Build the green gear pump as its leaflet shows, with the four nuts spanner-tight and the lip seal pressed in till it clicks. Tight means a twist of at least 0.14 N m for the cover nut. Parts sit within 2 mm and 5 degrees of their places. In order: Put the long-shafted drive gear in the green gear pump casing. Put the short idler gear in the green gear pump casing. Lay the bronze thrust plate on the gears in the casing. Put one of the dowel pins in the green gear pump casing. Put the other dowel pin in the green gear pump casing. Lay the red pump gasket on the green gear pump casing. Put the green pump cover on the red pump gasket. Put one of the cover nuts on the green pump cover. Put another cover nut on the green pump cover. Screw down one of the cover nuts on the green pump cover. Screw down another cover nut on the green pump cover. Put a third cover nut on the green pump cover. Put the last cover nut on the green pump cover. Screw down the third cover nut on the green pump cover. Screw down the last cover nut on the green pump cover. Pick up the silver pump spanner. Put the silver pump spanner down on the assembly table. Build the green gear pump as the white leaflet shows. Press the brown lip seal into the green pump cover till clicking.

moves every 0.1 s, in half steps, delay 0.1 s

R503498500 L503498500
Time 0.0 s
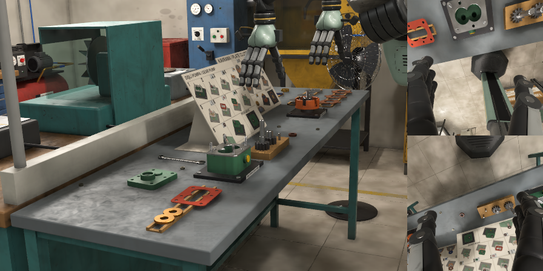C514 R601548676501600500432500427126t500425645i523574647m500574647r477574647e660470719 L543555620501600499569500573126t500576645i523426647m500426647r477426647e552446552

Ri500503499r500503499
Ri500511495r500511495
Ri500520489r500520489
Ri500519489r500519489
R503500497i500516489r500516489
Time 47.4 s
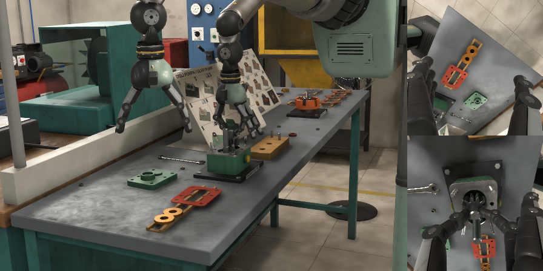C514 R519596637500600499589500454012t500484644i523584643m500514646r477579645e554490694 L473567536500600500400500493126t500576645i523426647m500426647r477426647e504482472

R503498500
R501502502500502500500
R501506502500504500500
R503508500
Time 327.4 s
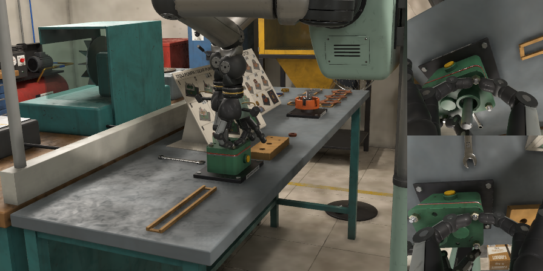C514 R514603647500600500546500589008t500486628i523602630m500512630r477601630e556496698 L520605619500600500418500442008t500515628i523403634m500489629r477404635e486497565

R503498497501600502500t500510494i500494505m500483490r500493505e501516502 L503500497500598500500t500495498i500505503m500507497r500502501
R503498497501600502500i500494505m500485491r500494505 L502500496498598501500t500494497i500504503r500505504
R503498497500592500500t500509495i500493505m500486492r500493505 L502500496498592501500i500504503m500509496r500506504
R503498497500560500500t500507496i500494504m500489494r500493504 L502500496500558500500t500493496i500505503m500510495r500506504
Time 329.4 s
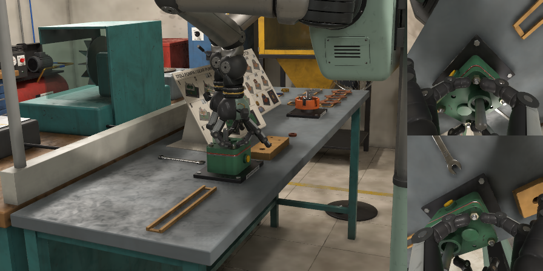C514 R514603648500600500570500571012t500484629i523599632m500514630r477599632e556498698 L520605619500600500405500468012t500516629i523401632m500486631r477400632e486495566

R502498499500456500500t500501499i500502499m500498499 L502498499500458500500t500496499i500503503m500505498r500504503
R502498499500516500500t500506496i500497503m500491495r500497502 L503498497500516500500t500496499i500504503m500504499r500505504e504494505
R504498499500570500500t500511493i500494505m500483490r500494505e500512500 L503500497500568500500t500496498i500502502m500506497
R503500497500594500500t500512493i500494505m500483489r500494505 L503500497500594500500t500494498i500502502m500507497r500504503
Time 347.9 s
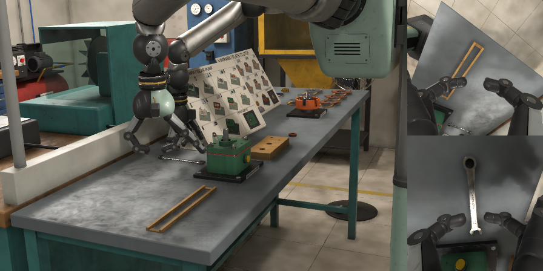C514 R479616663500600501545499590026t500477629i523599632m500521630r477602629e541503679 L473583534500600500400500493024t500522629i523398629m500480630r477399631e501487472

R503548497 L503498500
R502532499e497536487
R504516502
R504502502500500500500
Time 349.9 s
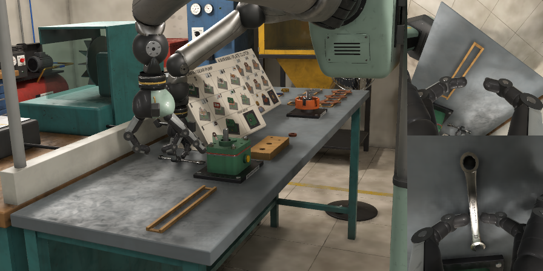C514 R478626662501600501545499589013t500483629i523598633m500514631r477602629e540511676 L473583534500600500400500493024t500522629i523398629m500480630r477399631e501487472

Rt500504499m500495500
Rt500504500m500495500
Rt500500499m500498499
Rt500502497i500503497m500494496r500498502
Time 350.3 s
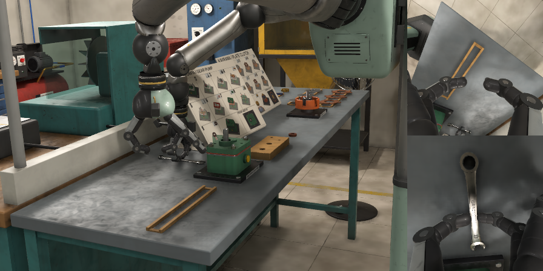C514 R478625662501600501545499589007t500485630i523598633m500510631r477602629e540511676 L473583534500600500400500493024t500522629i523398629m500480630r477399631e501487472

Rt500505496i500499500m500491494r500496504
Rt500506496i500496503m500490494r500494505
R504500499t500507496i500496503m500489494r500494505
R506504501i500497502r500494505
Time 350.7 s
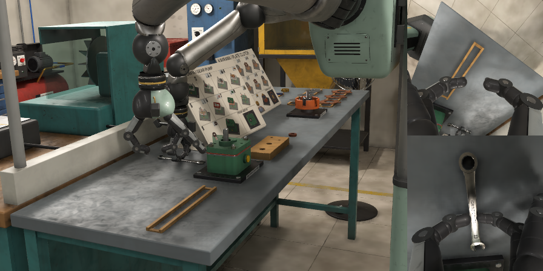C514 R478626662501600501545499589007t500485629i523594636m500510631r477599633e540511676 L473583534500600500400500493024t500522629i523398629m500480630r477399631e501487472

R503506500i500497502r500493505
R503506500i500497502r500493505
hold
Ri500497502r500493504
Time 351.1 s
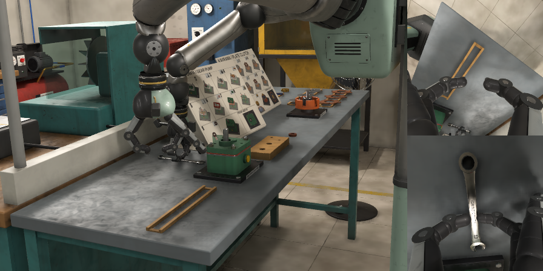C514 R479626662501600502545498589007t500485629i523592638m500510631r477593637e540512675 L473583534500600500400500493024t500522629i523398629m500480630r477399631e501487472

R504506499
hold
Rt500507497r500493504
R503498500498500501500
R504496499496500501500
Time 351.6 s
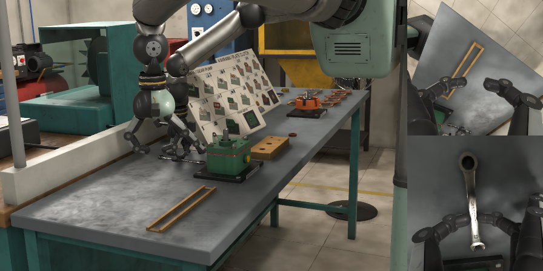C514 R479626663501600503545497589007t500485629i523591639m500510631r477591638e539512675 L473583534500600500400500493024t500522629i523398629m500480630r477399631e501487472

R502494496493500504500t500507496r500493504
R502490496
R502486496r500493504
R501482494r500493504
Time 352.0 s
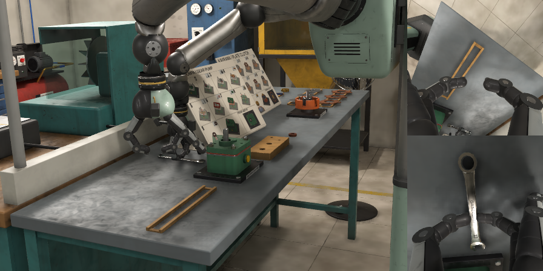C514 R478625662500600501545499589007t500485630i523588640m500509631r477587640e540510677 L473583534500600500400500493024t500522629i523398629m500480630r477399631e501487472

R501484494
R502490496
R503494500497500500500
hold
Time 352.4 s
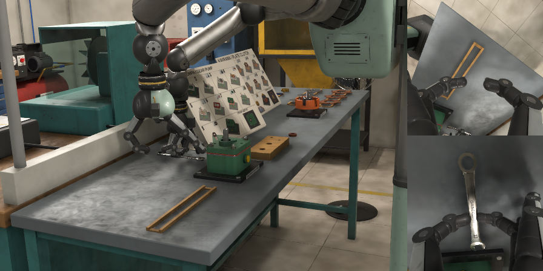C514 R478622661500600500545500589007t500485630i523586642m500509631r477580645e540509677 L473583534500600500400500493024t500522629i523398629m500480630r477399631e501487472

hold
R503468497
R503436495500498500500
R504422489501492502500
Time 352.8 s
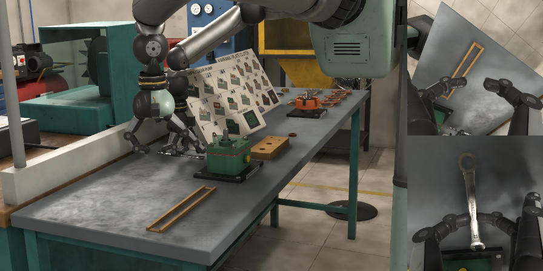C514 R478619661500600499545501589007t500485630i523586642m500509631r477579645e541507678 L473583534500600500400500493024t500522629i523398629m500480630r477399631e501487472

R505424478500486500500
R504430461500478500500
R506438444500468500500
R506452425499456498500
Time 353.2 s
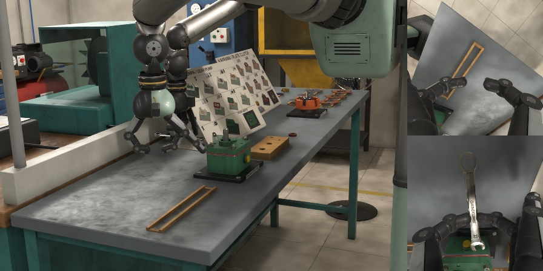C514 R478603656499600500536501593007t500485630i523586642m500509631r477579645e542496680 L473583534500600500400500493024t500522629i523398629m500480630r477399631e501487472

R508470411500446497500
R508484406502442499500
R509492400500442500500
R509494400500440500500
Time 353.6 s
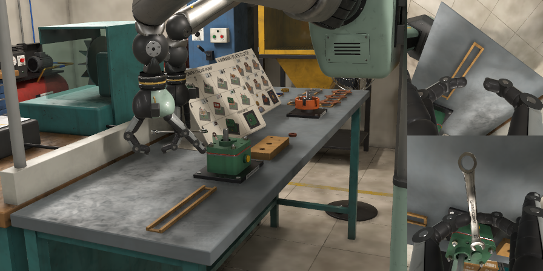C514 R480596640500600500504500600007t500485630i523586642m500509631r477579645e538489671 L473583534500600500400500493024t500522629i523398629m500480630r477399631e501487472

R509496403500442500500
R507500407500444500500
R508510418500452500500
R506528451498470501500
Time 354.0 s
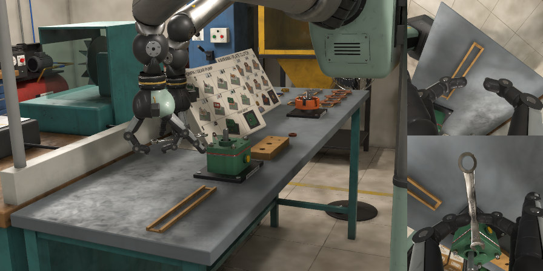C514 R481596616500600501455500589007t500485630i523586642m500509631r477579645e533486657 L473583534500600500400500493024t500522629i523398629m500480630r477399631e501487472

R505540483
R501526502
R504508505
R504498502501500502500
